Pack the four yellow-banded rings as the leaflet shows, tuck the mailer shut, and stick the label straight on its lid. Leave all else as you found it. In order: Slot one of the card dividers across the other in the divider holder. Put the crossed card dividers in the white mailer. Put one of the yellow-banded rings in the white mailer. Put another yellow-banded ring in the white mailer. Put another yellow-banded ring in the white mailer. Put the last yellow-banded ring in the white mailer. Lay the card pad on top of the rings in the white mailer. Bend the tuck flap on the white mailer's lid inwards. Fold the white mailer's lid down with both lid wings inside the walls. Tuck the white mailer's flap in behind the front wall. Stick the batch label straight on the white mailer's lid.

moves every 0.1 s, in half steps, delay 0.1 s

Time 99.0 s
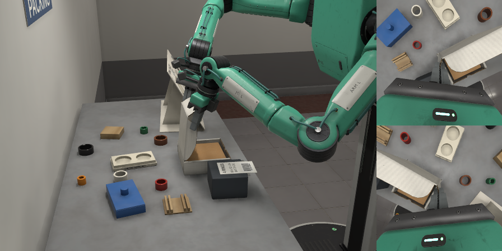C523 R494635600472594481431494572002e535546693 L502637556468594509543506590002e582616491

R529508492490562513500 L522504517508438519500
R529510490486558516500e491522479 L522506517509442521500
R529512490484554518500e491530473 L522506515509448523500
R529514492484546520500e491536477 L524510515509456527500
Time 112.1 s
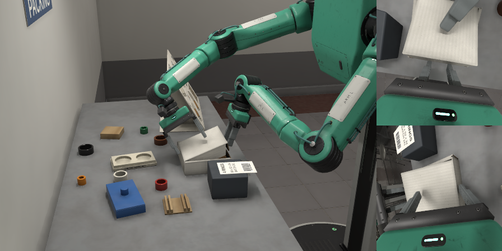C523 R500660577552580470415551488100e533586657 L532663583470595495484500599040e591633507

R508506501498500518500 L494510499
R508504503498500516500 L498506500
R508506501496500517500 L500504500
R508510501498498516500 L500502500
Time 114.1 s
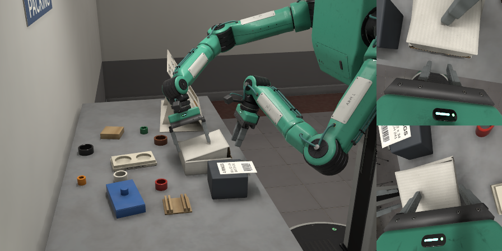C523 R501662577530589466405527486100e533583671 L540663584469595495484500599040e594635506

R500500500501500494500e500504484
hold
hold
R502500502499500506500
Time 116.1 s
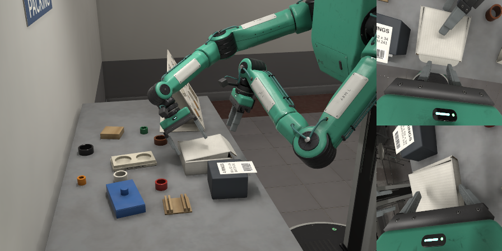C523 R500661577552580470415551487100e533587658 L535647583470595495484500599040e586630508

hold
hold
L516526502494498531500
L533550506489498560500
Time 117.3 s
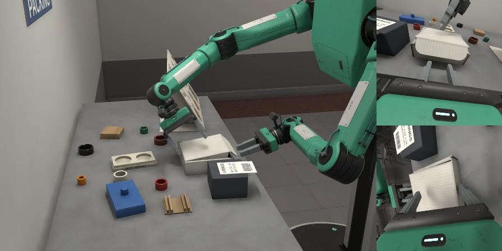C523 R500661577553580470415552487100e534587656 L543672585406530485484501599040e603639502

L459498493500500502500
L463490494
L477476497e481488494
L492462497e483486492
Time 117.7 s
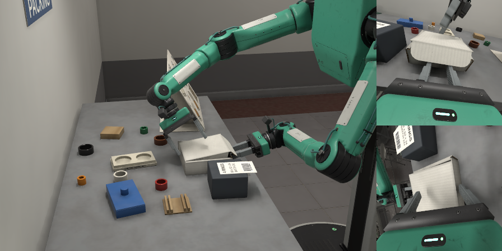C523 R500661577553580470415552487100e534587656 L534671583405527485484500599040e601638502

L500456498e487488492
L500456500e489490493
L498458500e489492495
L496462498e489492495
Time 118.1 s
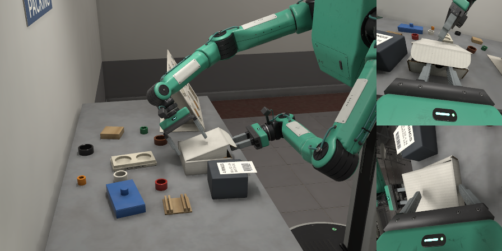C523 R500661577553580470415552487100e534587656 L534662583405527485484500599040e598635500

L494464499e487490495
L494466501
L498478500
hold
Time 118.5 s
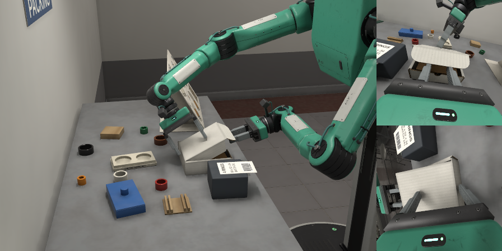C523 R500661577553579470415552487100e534587656 L532656583405528485484500599040e597634500

hold
hold
L525502505501500494500
L545504509504500483500
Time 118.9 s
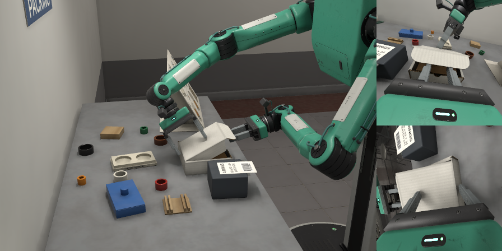C523 R500661577553579470415552487100e534587656 L532656583405528485484501599040e596634500

L549496508506500469500e508506501
L537484506507500457500e494498503
L523470503508500447500e485494508
L514462502511500438500e478492517
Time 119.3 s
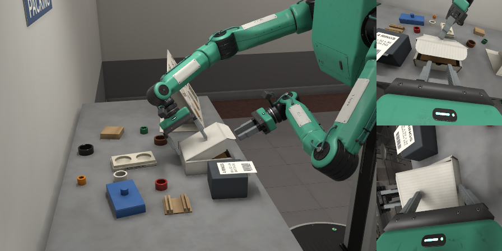C523 R500661577553579470415552487100e534587656 L541655584415552487484500599040e598635500

L498466500510500434500e469490524
L479474496510500434500e463486529
L465480496510500436500e460484533
L463484494509500442500e460482533
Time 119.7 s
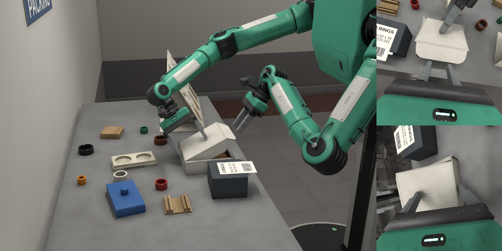C523 R500661577553579470415552487100e534587656 L538648584454588493484500599040e590633506

L477490497506500463500
hold
hold
L504498500
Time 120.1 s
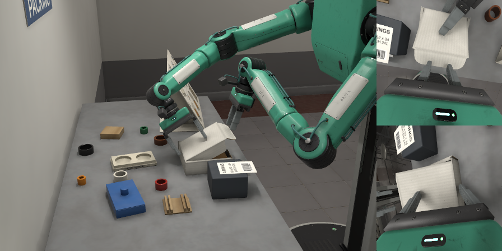C523 R500661577553579470415552487100e534587656 L535647583469595495484500599040e587631509

hold
hold
L498516500
L494532501
L492536499
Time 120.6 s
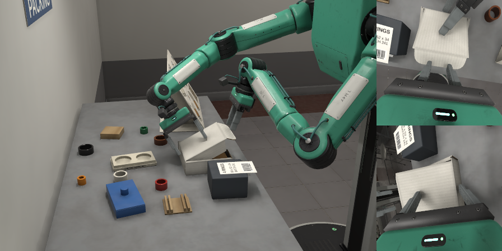C523 R500661577553579470415552487100e534587656 L535648583469595495484500599040e588631509

L490530497
L490528497
L492528497
L496528498
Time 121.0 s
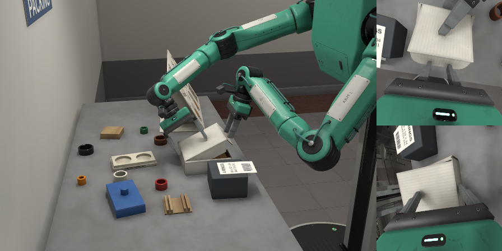C523 R500661577553580470415551487100e534587657 L533655583469595495484500599040e590633508

L500528500
R506498501 L502530500500498500500
R508498501500502502500 L504528500
R510502501499502508500e496490515 L500522500
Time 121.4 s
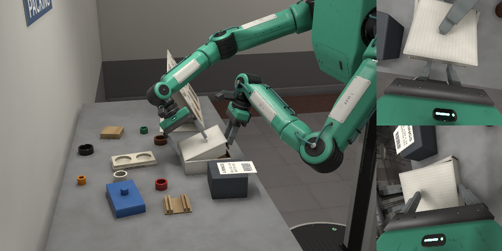C523 R500661577552580470415551487100e534587657 L532661583469595495484500599040e592634508

R510504503498500514500e497490525 L496514500
R510504503498500516500e497494525 L494510499
R510506503498500516500 L496508498
R508508503498498516500 L498504500
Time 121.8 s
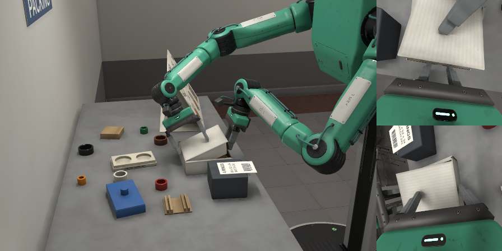C523 R501661577545584469411543488099e533585663 L532666583470595495484500599040e593635508

R508510503498498516500 L498500500
R508510503498500514500
R508510501497500510500
hold
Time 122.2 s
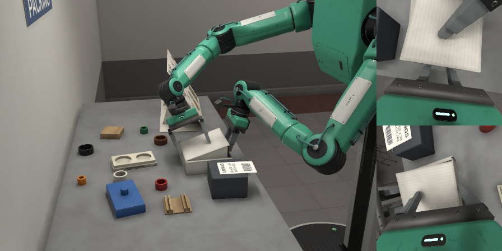C523 R502662577536587467407533487100e533584668 L532667583470595495484500599040e593635508

R504504502500498502500
hold
hold
R504504502 L502498500
R504504502500500502500 L504498502
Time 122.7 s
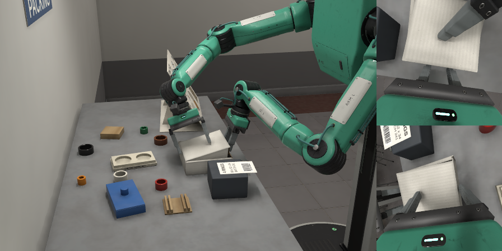C523 R502663577534588467406531487100e533584669 L532667583470595495484500599040e593635508

L504498502
R504504502500498504500 L504498502
R506506501501498506500
R506506501499500508500 L502498500
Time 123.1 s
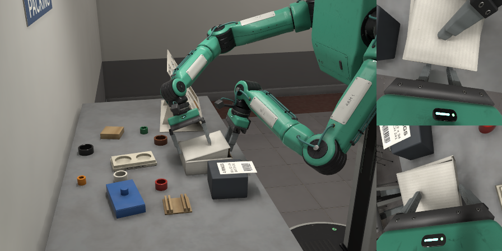C523 R502663577532588467405530486100e533584669 L532667583469595495484500599040e594636508

R506506501499500510500 L502498500
R506510501499500510500 L504496502
R506512501499498510500 L512494503
R508514501499498510500 L521492504
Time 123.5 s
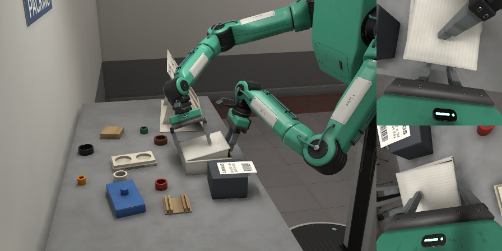C523 R502662577527590466404524486099e533582672 L533666583469595495484500599040e594636508

L535486506e505502493
R508518503501500506500 L543478507
L531482504
hold
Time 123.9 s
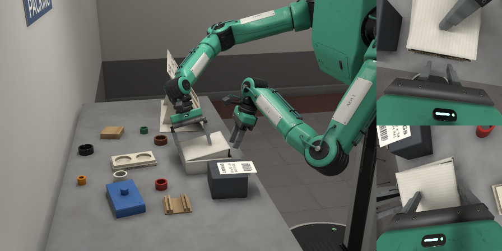C523 R502662577526590465403522486099e533582672 L539664584469595495484500599040e595636507

hold
hold
hold
hold
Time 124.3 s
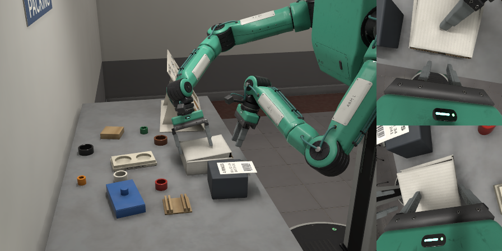C523 R503664577525591466403521486100e533583673 L540663584469595495484500599040e596637507

L502498498
hold
hold
hold
R500504498499500510500
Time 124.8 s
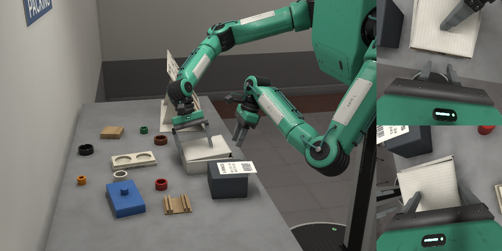C523 R503664577524591466403520486100e533583673 L540663584469595495484500599040e596637507

R500506498498500518500e499490508
R500508500496500521500
R500508500496500519500
R500508502498500518500
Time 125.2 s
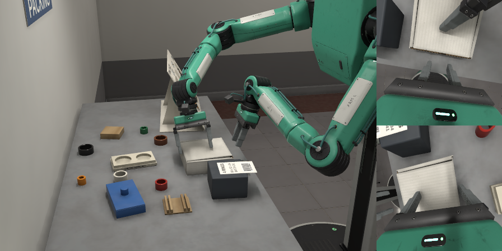C523 R503665577516592465402511485100e533581675 L540663584469595495484500599040e596636507

R500508502498500516500
R502508502497500510500 L502498500
hold
R500510502500500504500
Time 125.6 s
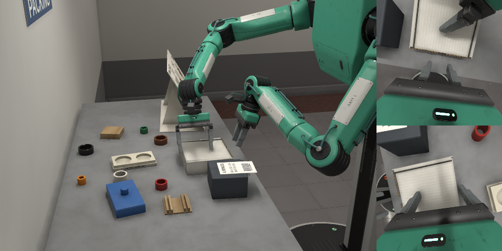C523 R503665577507593463401501486100e533580677 L541663584469595495484500599040e596636507

hold
hold
R498502500502500500500 L496496484491510505500
R498488500503500494500 L492494469479522511500
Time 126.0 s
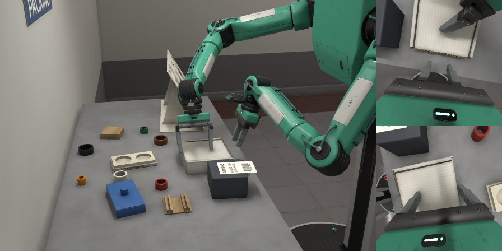C523 R503665577507592463401501486100e533580677 L540663584469595495484500599040e596636507

R494462499503500492500e495482493 L493492457468530516500
R491440507501500494460e492468501 L496486450460536521500
R492436551506498499460e499454540 L504480447456540521500
R494444599513498507460 L508478449456540521500
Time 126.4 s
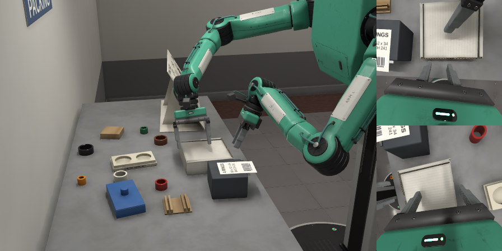C523 R501659577512593464401507486087e532576677 L538661576456588483503521598040e592631499

R493448626515498508460 L515478454456540521500
R494450630515498508466e523448594 L519476455456538521500
R493450628515498508500e526450585 L525474455456538521500
R495450622515498508500e532454583 L529474454456538521500
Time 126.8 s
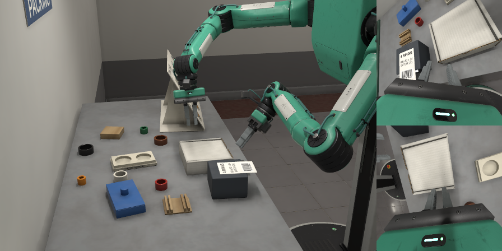C523 R500648601507596473401504485013e535565695 L541657565436572473525553581040e589622489

R497458605513498507500e530464567 L533476454458538521500
R498466583511500505500 L535480454458538521500
R500480546 L536484449458538521500e513446442
L537492443458538519500e519444439
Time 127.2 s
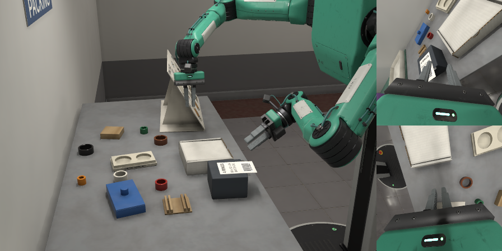C523 R498638625502598482401499485013e543556712 L548651554416549476534581547040e590609474

L533500436458538519500e546452428
L528510432462536519500e583470419
R502498500 L523514437468530516500e590476429
L516516448475522513500
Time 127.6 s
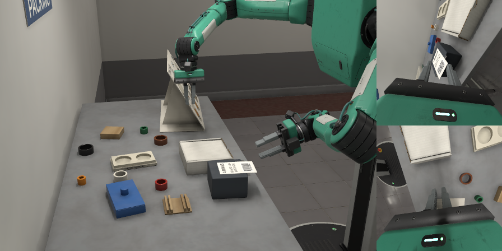C523 R498638625502599483401500485013e543556712 L554652542406533487531594516040e600603462

L507510471487512508500
hold
hold
hold
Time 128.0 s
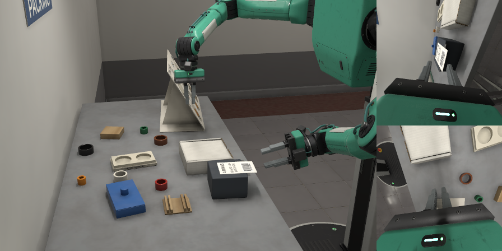C523 R498638625502599483401500485013e543556712 L555654535404526494526597502040e608599456

L486512500
L468526498500498500500
L462524499
L466512498
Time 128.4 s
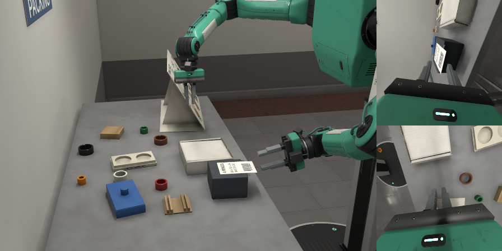C523 R498638625502599483401500485013e543556712 L552657535404526493526597502040e607600457

L473502497
L482498498e486492504
L488498499
L492498501
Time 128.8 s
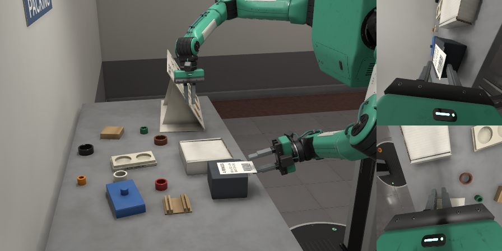C523 R498638625502599483401500485013e543556712 L546659535404526493526597502040e605599458

hold
L500498500
L502500500500500502460
hold
